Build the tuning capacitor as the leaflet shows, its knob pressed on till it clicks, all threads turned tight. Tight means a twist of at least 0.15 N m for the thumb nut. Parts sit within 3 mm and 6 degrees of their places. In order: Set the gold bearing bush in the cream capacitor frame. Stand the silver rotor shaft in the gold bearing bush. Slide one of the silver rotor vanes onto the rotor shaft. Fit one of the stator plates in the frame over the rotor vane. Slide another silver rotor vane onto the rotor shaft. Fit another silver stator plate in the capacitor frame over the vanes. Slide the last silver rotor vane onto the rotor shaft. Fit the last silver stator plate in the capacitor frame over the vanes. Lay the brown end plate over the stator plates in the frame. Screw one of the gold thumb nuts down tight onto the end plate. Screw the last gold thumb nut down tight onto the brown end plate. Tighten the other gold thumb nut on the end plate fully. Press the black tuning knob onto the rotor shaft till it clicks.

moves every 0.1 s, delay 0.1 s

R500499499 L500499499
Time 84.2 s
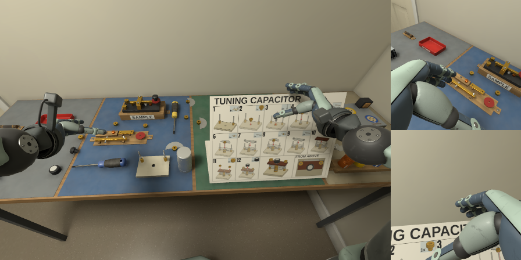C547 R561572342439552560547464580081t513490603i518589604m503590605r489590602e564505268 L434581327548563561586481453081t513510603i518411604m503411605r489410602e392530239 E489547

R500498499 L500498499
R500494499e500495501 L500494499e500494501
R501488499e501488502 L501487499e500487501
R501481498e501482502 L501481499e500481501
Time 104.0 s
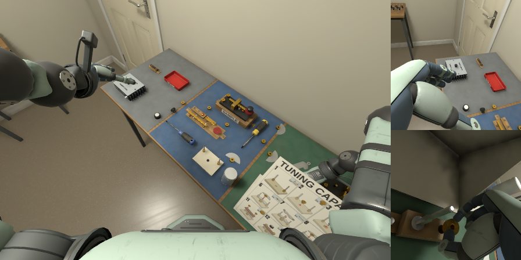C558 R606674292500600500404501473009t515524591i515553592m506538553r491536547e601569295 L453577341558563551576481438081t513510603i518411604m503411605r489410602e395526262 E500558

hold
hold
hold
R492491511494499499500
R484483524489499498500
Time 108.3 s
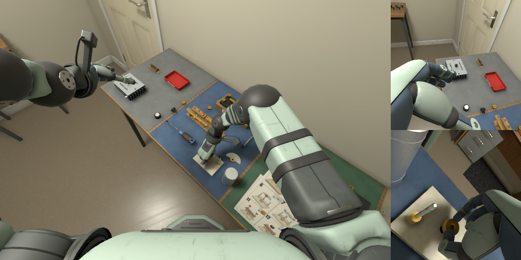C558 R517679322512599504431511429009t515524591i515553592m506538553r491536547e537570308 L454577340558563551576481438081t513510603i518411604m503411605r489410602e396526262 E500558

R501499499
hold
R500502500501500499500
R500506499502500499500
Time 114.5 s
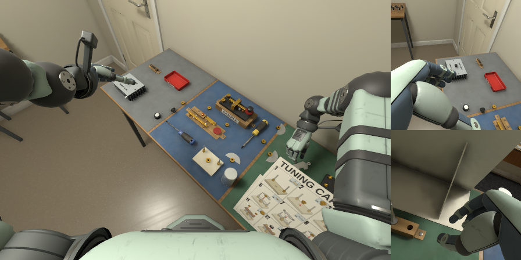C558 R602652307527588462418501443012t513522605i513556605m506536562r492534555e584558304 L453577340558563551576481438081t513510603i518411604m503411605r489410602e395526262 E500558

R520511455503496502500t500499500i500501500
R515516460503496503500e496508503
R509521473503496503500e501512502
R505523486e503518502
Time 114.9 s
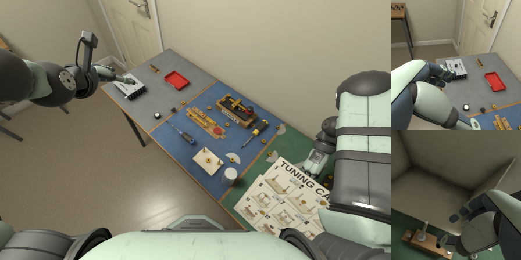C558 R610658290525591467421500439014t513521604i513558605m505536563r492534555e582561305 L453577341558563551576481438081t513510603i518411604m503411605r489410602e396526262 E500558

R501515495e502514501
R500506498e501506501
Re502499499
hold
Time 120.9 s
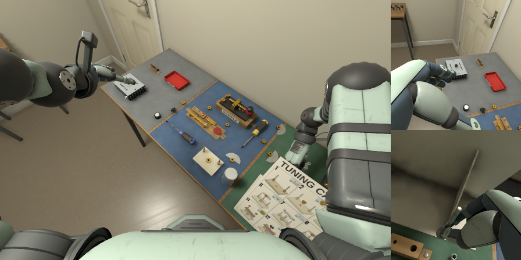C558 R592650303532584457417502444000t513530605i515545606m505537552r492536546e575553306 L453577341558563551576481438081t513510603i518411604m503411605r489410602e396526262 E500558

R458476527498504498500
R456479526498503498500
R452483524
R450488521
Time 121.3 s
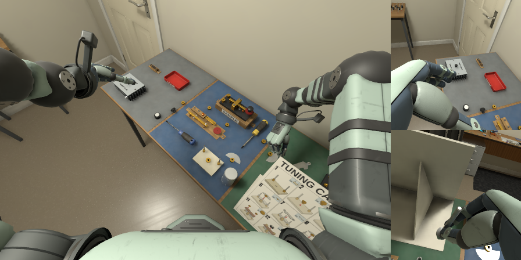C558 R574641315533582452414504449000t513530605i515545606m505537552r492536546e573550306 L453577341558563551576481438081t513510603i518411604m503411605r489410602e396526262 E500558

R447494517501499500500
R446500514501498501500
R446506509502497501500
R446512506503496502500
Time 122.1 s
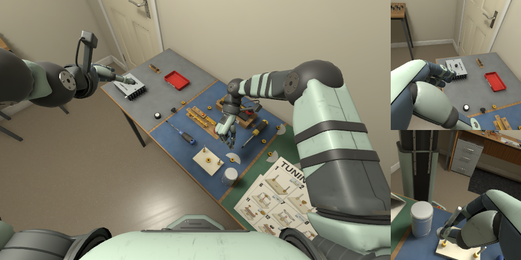C558 R530647324534585460420504440000t513530605i515545606m505537552r492536546e552561310 L453577340558563551576481438081t513510603i518411604m503411605r489410602e396526262 E500558

R464535494505489505500
R475538495505490505500
R487536497504492504500
R497528498503496503500
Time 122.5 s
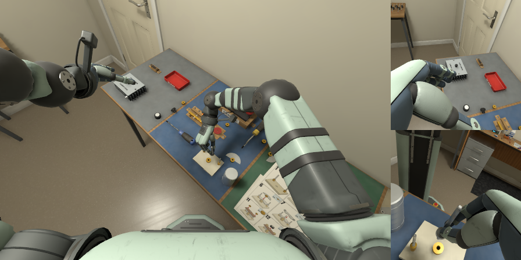C558 R516662322533590471429503430000t515531605i515545606m505537552r492536546e543574309 L454577340558563551576481438081t513510603i518411604m503411605r489410602e396526262 E500558

R501516499
hold
hold
hold
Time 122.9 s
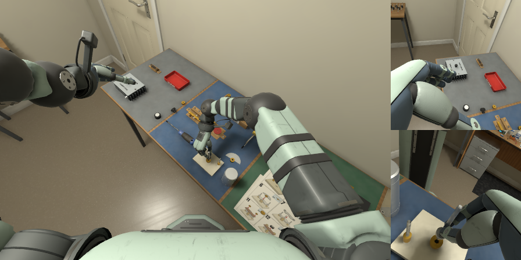C558 R516668323532591473431503428000t515531605i515545606m505537552r492536546e542577309 L454577340558563551576481438081t513510603i518411604m503411605r489410602e396526262 E500558

hold
R501499498
R501501499498499502500
R502505501495499506500
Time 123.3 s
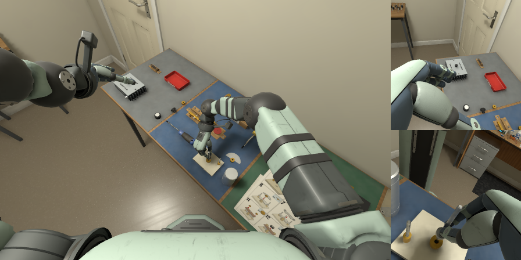C558 R516668322532591473431503428000t515531605i515545606m505537552r492536546e542578309 L454577340558563551576481438081t513510603i518411604m503411605r489410602e396526262 E500558

R503507502494500506500
R503504500497500504500
hold
hold
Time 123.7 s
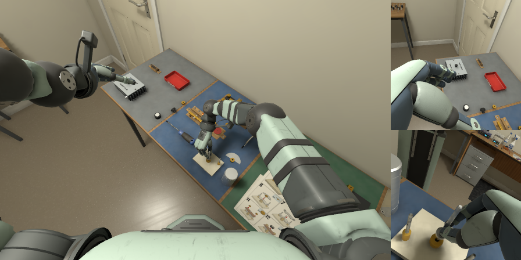C558 R516670323526591468431494428000t515531605i515545606m505537552r492536546e545585308 L454577340558563551576481438081t513510603i518411604m503411605r489410602e396526262 E500558

hold
hold
hold
R502499498
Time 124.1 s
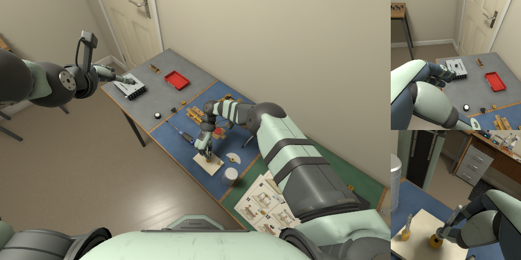C558 R516670323526591468431494428000t515531605i515545606m505537552r492536546e545585309 L454577340558563552576481438081t513510603i518411604m503411605r489410602e396526262 E500558

R503499498
hold
hold
Rt500509497
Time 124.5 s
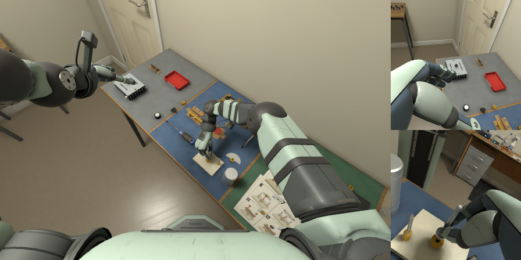C558 R516670323526591468431494428000t515531605i515545606m505537552r492536546e546584309 L454577340558563551576481438081t513510603i518411604m503411605r489410602e396526262 E500558

hold
R500500499
R499501499
R500501499
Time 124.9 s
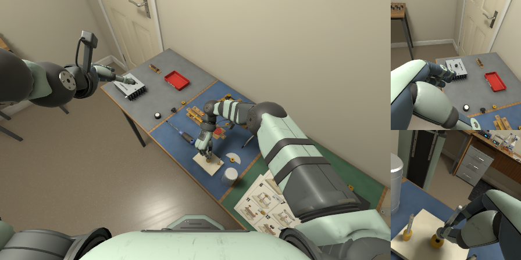C558 R516670323526591468431494428000t514531605i515545606m505537552r492536546e545585308 L454577340558563551576481438081t513510603i518411604m503411605r489410602e396526262 E500558

R501501499
R501501499
R500502498
hold
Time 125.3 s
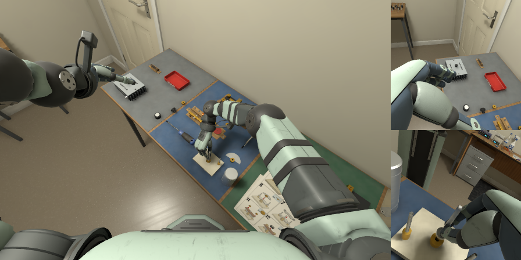C558 R516671323526591468431494428000t514531605i515545606m505537552r492536546e545586308 L454577340558563551576481438081t513510603i518411604m503411605r489410602e396526262 E500558

R501501498
R502501499
R502501499
R501501499
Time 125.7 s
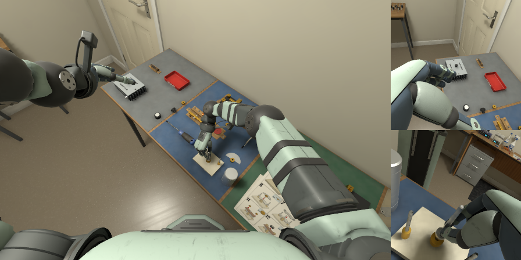C558 R516672323526591468431494428000t514531605i515545606m505537552r492536546e545587308 L454577340558563551576481438081t513510603i518411604m503411605r489410602e396526262 E500558

R501501498
hold
hold
R500499499
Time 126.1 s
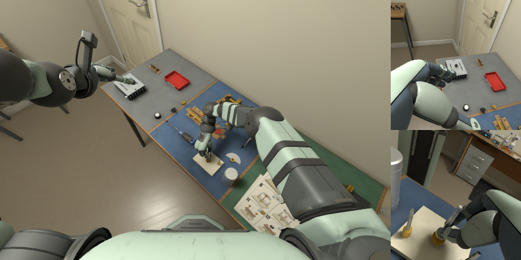C558 R516673323526591468431494428000t514531605i515545606m505537552r492536546e545588308 L454577340558563551576481438081t513510603i518411604m503411605r489410602e396526262 E500558

hold
hold
R501502498500499500500
R501504498
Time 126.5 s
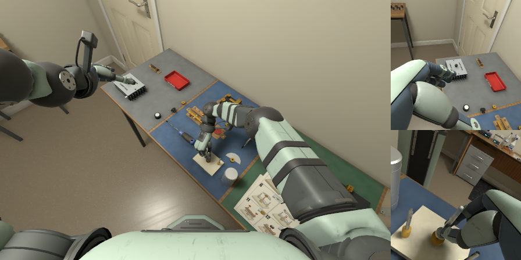C558 R516673323526591468431494428000t514531605i515545606m505537552r492536546e545588308 L454577340558563551576481438081t513510603i518411604m503411605r489410602e396526262 E500558

R501505498
R501505498t502509497
hold
hold
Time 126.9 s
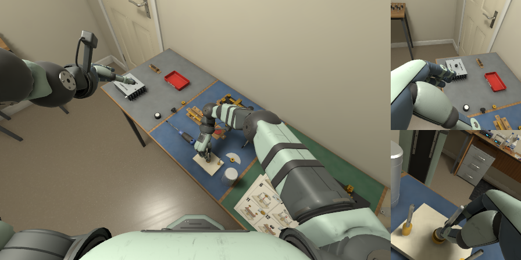C558 R516675323526591468432494427000t514531605i515545606m505537552r492536546e544591307 L454577340558563551576481438081t513510603i518411604m503411605r489410602e396526262 E500558

hold
Rt501505499i500495499
Rt499500500i500499500
Rt500499500i500501500
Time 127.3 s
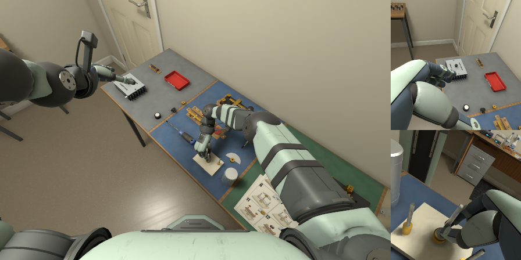C558 R516675323526591468432494427000t514531605i515546606m505537552r492536546e544591307 L454577340558563551576481438081t513510603i518411604m503411605r489410602e396526262 E500558

hold
R501500499t500499500i500501500
Ri500503500
Rt500496499i499508499m500500501
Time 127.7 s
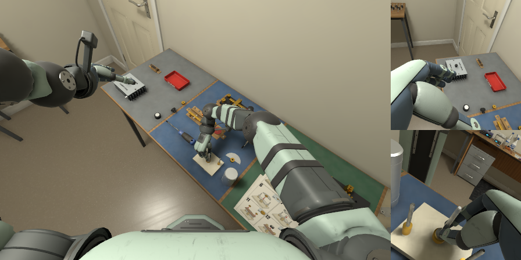C558 R516675323526591468432494427001t514528605i515545606m505537552r492536546e544591307 L454577340558563551576481438081t513510603i518411604m503411605r489410602e396526262 E500558

R501499498t499492499i498514498m500499505r500499504
Rt499492499
Rt499496500i499507500r500499504
Rt499500500i499501501m500500505r500499505
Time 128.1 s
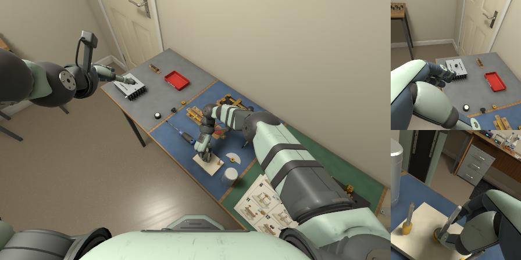C558 R516675323526591468432494427013t513521604i513557604m505536557r492535550e544591307 L454577340558563551576481438081t513510603i518411604m503411605r489410602e396526262 E500558

Rm500500505
Rt500502500r500499504
hold
R501495499r500500501
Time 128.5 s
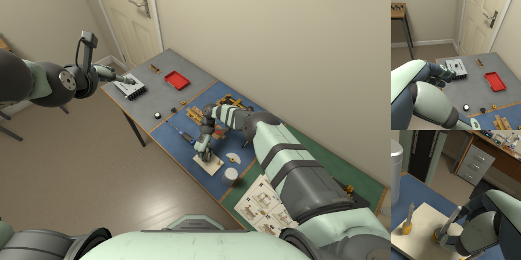C558 R516675323526591468432494427012t513522604i513557605m505536562r492534555e544591307 L454577340558563551576481438081t513510603i518411604m503411605r489410602e396526262 E500558

R501488499
R500479500
R498473502
R495470505
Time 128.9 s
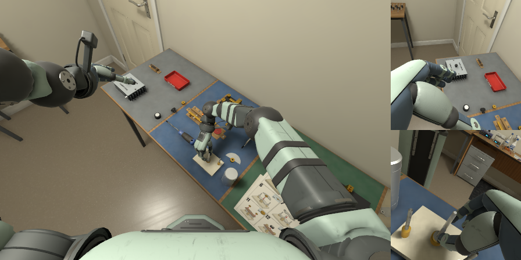C558 R515669324526591468432494427011t513523604i513557605m505536562r492534555e545584309 L454577340558563551576481438081t513510603i518411604m503411605r489410602e396526262 E500558

R494471506
R495478505
R498489502
hold
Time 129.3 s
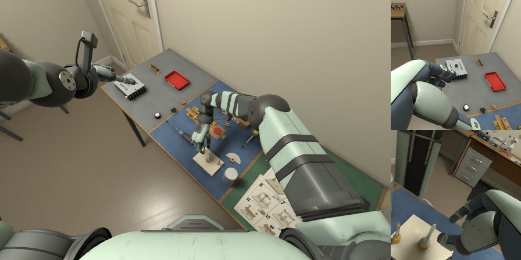C558 R513660326526591468432494427011t513523604i513557605m505536562r492534555e545578309 L454577340558563551576481438081t513510603i518411604m503411605r489410602e396526262 E500558

hold
hold
R510493501501507499500t500496500i500503500
R520486505501515498500t500494500i500505500
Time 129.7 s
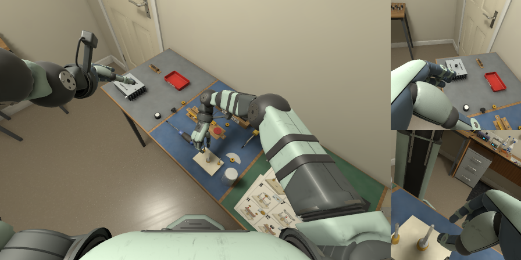C558 R514659327526591468430495429012t513522604i513557605m505536562r492534555e546577310 L454577340558563551576481438081t513510603i518411604m503411605r489410602e396526262 E500558

R526483507500519498500
R527485506499519499500
R527487506499519498500t500499500
R528490506500519498500
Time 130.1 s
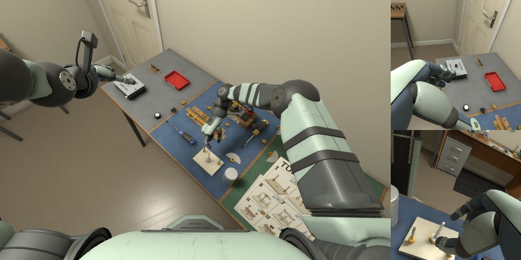C558 R524652330519590461413497451019t513517604i513562605m505536562r492534555e558568311 L454577340558563551576481438081t513510603i518411604m503411605r489410602e396526262 E500558

R529493505500520498500
R530496504499520499500
R530500503499519499500
R530504502499519499500
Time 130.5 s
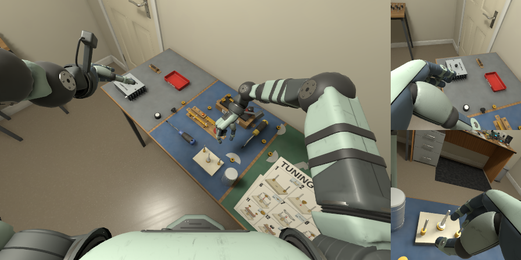C558 R536651332509589456403499477020t513517604i513562605m505536562r492534555e571563309 L453577340558563551576481438081t513510603i518411604m503411605r489410602e396526262 E500558

R529506501499519499500
R529507501499519499500
R529508500499519499500
R528508500499519500500
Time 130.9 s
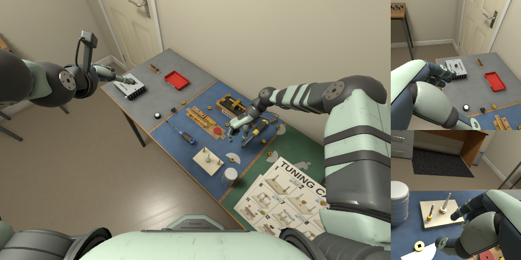C558 R547654333498589454400500505020t513517604i513562605m505536562r492534555e582563305 L453577340558563551576481438081t513510603i518411604m503411605r489410602e396526262 E500558

R527508499499519500500
R528508499499519500500
R528508499499520500500
R527507498499519500500
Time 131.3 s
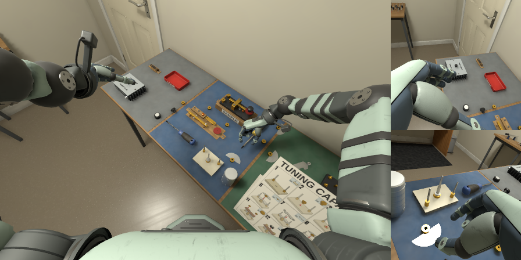C558 R558658333485588455405500532020t513517604i513562605m505536562r492534555e593565300 L453577340558563551576481438081t513510603i518411604m503411605r489410602e396526262 E500558

R527506498499519500500e527505483
R528505498499519500500
R528504498499520501500
R527503498499519501500
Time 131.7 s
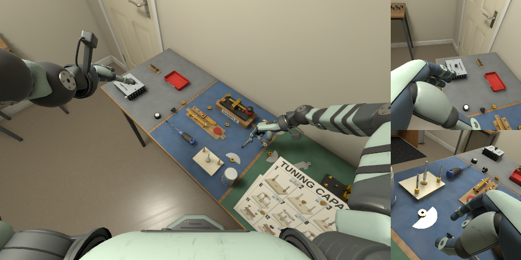C558 R569660333472587459418501557020t513517604i513562605m505536562r492534555e604566293 L453577341558563551576481438081t513510603i518411604m503411605r489410602e396526262 E500558

R527502498499519501500
R527502498500519501500
R527502497500520501500
R526502497500519501500
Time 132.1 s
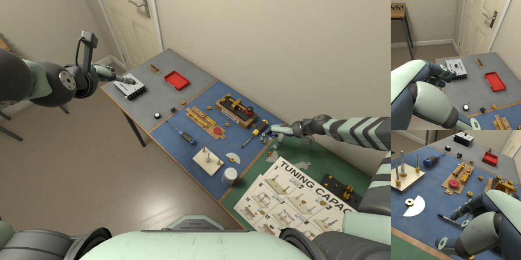C558 R580661333461586468437500578020t513517604i513562605m505536562r492534555e612567284 L453577341558563551576481438081t513510603i518411604m503411605r489410602e395526262 E500558

R526504497499519501500
R525506498500519501500
R523510498500520501500
R519513497500519501500
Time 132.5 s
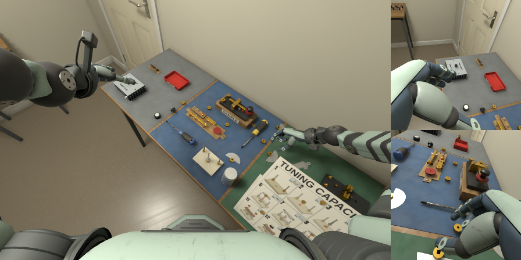C558 R590664333452585479461500592020t513517604i513562605m505536562r492534555e618570277 L453577341558563551576481438081t513510603i518411604m503411605r489410602e395526262 E500558

R513518497500516500500
R506520498500511500500
R501514499500506500500
hold
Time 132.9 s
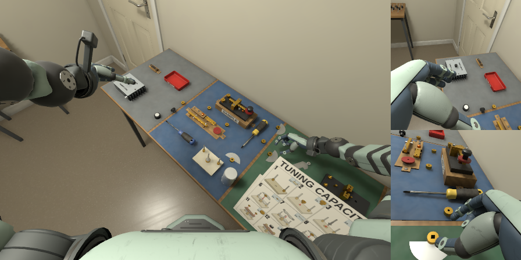C558 R594671333448585487477500597020t513517604i513562605m505536562r492534555e619575274 L453577341558563551576481438081t513510603i518411604m503411605r489410602e395526262 E500558

R499499499501500500500
hold
hold
R499499499
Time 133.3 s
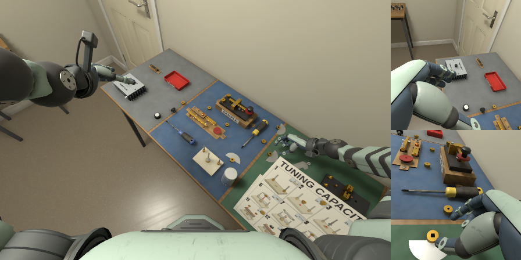C558 R594672332448585488477500597020t513517604i513562605m505536562r492534555e619575274 L453577341558563551576481438081t513510603i518411604m503411605r489410602e395526262 E500558

hold
R498499500
R497499501
hold
hold
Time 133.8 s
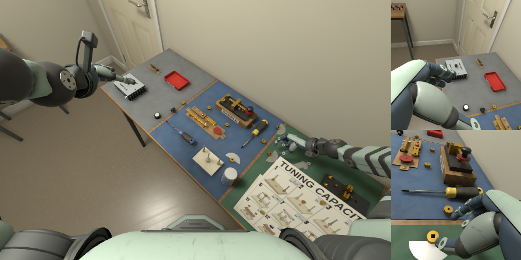C558 R593672333448585488477500597020t513517604i513562605m505536562r492534555e619575275 L453577341558563551576481438081t513510603i518411604m503411605r489410602e395526262 E500558

hold
R495507497
R491515496
R489521496500501500500
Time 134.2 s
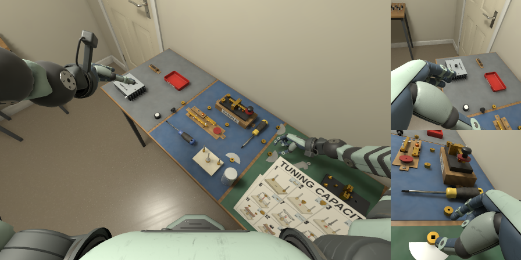C558 R592674333448585488477500597020t513517604i513562605m505536562r492534555e618578276 L453577341558563551576481438081t513510603i518411604m503411605r489410602e395526262 E500558

R490521496
R493519497
R496514498
R499508499
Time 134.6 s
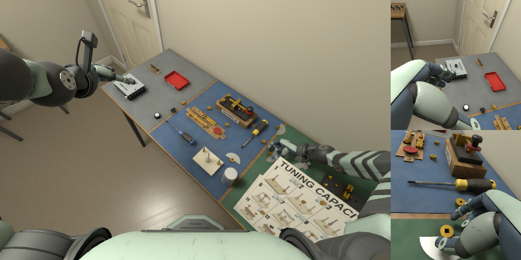C558 R589682331448585488478500598020t513517604i513562605m505536562r492534555e616584278 L453577341558563551576481438081t513510603i518411604m503411605r489410602e396526262 E500558

hold
hold
R499501498t498500500
Rt497500500
hold
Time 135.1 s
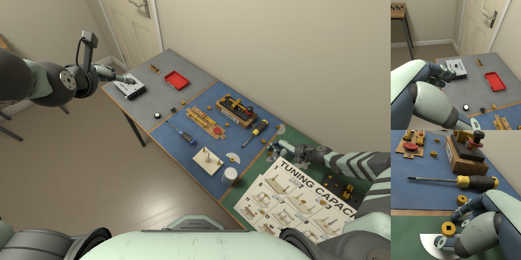C558 R589683332448585488478500598020t514517604i513562605m505536562r492534555e616585278 L453577341558563552576481438081t513510603i518411604m503411605r489410602e396526262 E500558

hold
Rt498503500i500496500
Rt498504500i500495500
Ri500495500
Rt498504500i500494500
Rt498505500i500495500
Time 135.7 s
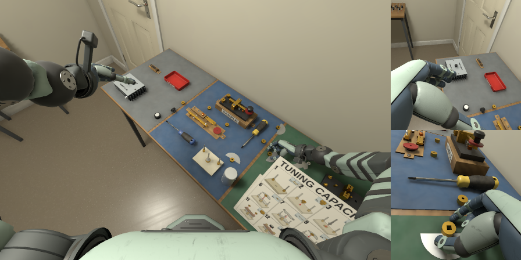C558 R589683332448585488478500598016t514518604i513557605m505536562r492534555e616585278 L453577341558563552576481438081t513510603i518411604m503411605r489410602e396526263 E500558

Ri500494500
Rt498505500i500499500
Rt498506500
hold
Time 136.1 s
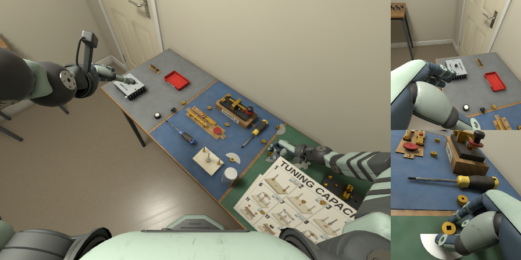C558 R589683332448585488478500598012t515521605i513554606m505536562r492534555e616585278 L453577341558563551576481438081t513510603i518411604m503411605r489410602e396526262 E500558

Rt498506499
Rt497507499
hold
Rt498503499i501495499
Rt498506498i501490497m500500499r500500499
Rt498510497i502486496m500500497r500500497
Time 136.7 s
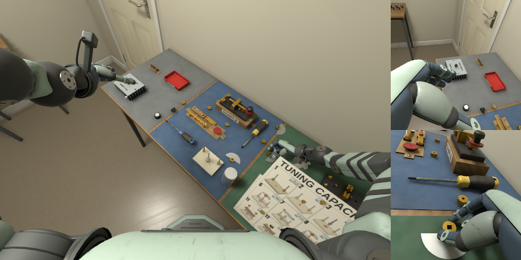C558 R589683332448585489478500598007t515526605i513553606m505537562r492534555e616585278 L453577341558563551576481438081t513510603i518411604m503411605r489410602e396526262 E500558

Rt499511497
Rm500500497
Rm500500497r500500498
Rr500500498
hold
Rm500500497r500500498
R500497498
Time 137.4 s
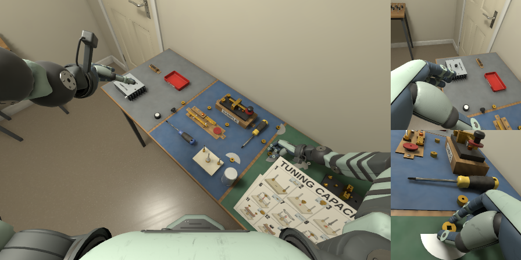C558 R589683332448585489478500598006t515526605i513553606m505537557r492534551e616585278 L453577341558563551576481438081t513510603i518411604m503411605r489410602e396526262 E500558

R500491498
R500483499t499510497i502490497m500501498r500501498
R500477499t500506498i501493498
R500479499t500505499i500495499m500501500r500501499
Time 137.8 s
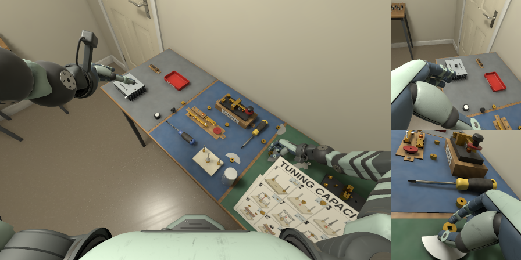C558 R589679331448585488478500598006t514526604i513552605m506537554r492534549e617579276 L453577341558563551576481438081t513510603i518411604m503411605r489410602e395526262 E500558

R499488499m500500502r500501501
R499496499t501505499
hold
hold
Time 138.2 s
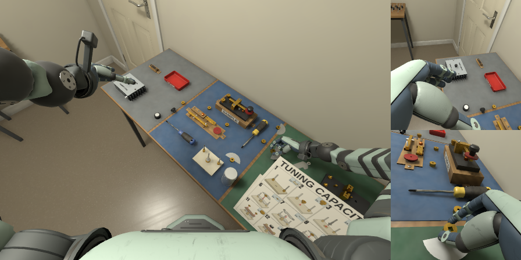C558 R589675332448585488478500598007t514526605i513553606m506538555r492535549e618577276 L453577341558563552576481438081t513510603i518411604m503411605r489410602e396526262 E500558

hold
hold
R500499498
hold
hold
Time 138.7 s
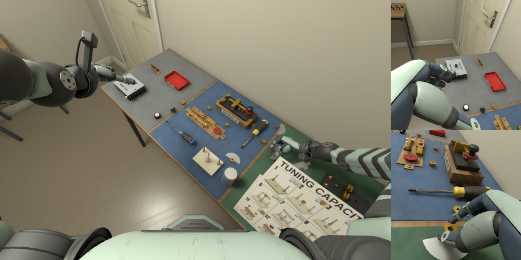C558 R589675331448585488478500598007t514526605i513553606m506538555r492536549e618577276 L453577341558563551576481438081t513510603i518411604m503411605r489410602e395526262 E500558

hold
R487492498500493500500
R474484497500486500500
R466479497500481500500
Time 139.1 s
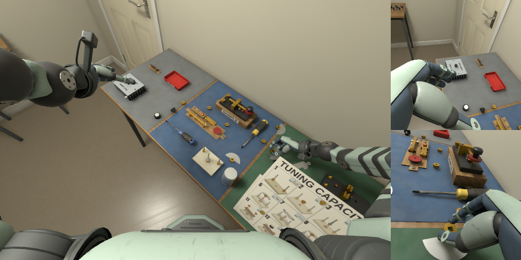C558 R584672331449585484469500595007t514526605i513553606m506538555r492536549e617574278 L453577341558563552576481438081t513510603i518411604m503411605r489410602e395526262 E500558

R466480496500480499500
R465480496500480499500
R464480496500480500500e486484516
R464481495499480500500e485487517
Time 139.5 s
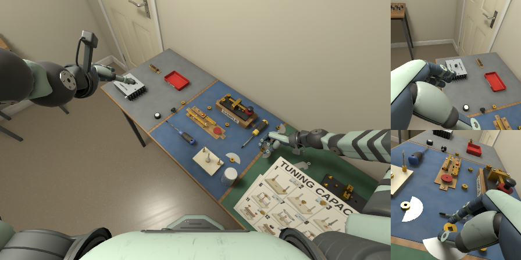C558 R572665329456585472446500584007t514526605i513553606m506538555r492536549e614568282 L453577341558563551576481438081t513510603i518411604m503411605r489410602e396526262 E500558

R464481495499480500500
R464482496500480500500
R463483496500480500500
R463484496500481500500
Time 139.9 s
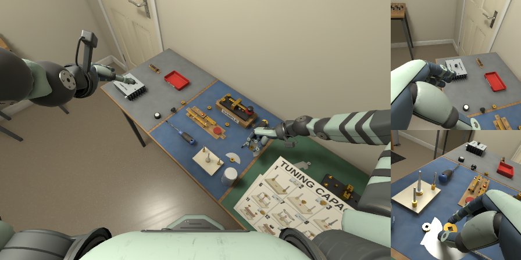C558 R556657327467585459422500563007t514526605i513553606m506538555r492536549e604561292 L453577341558563551576481438081t513510603i518411604m503411605r489410602e396526262 E500558

R462485495500481500500
R462487494500480500500
R461488495499480500500
R462489495499480500500
